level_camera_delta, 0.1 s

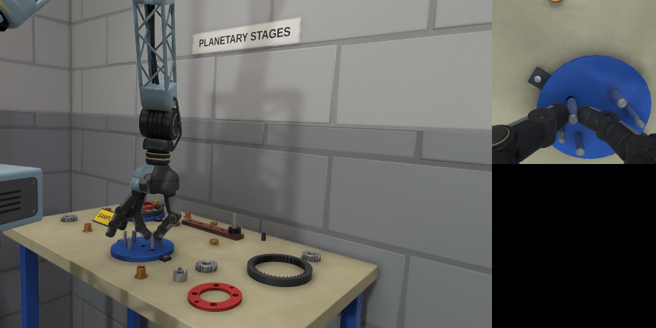R -225 286 903, -5 100 1, -99 -6 11, 6, tips 0 -17 175, 30 96 176, 0 12 178, -30 95 176. Base. Camera 348, 1 11 99, 100 -5 0

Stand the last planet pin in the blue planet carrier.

R500502500500500500494t500519491i500504498m500471485r500504498 B500500500
